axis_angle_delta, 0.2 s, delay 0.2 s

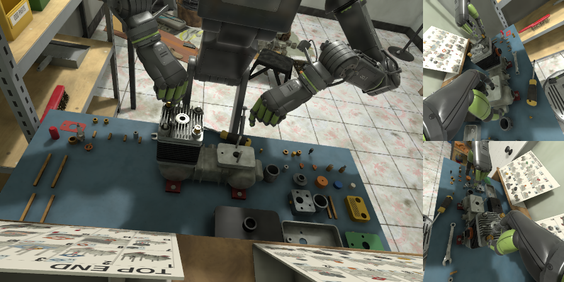R 395 -182 228, 0 0 -100, 57 82 0, 1, tips 15 35 124, 16 57 125, 7 44 64, -10 41 57, -22 41 51. L 371 73 182, -1 0 -100, -31 95 0, 39, tips 15 -10 124, 15 -84 125, 7 -43 74, -10 -40 66, -21 -39 60. Base. Camera 891 -154 662, -66 13 -74, -1 98 18

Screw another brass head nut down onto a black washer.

right position: -0.1 -0.1 -0.1; rotation: -0.02 0.00 -1.00 37.9; gripper: 0.0; thumb: 0.3 1.5 -0.5; index: 0.3 -1.7 -0.6; middle: 0.0 0.1 -0.1; ring: 0.0 0.2 -0.1; little: 0.0 0.1 -0.1
left position: 0.0 0.0 0.0; thumb: 0.0 0.1 0.1; index: 0.0 0.0 0.0; middle: 0.0 0.0 -0.1; ring: 0.0 0.0 -0.1; little: 0.0 0.0 0.0
base: 0.0 0.0 0.0
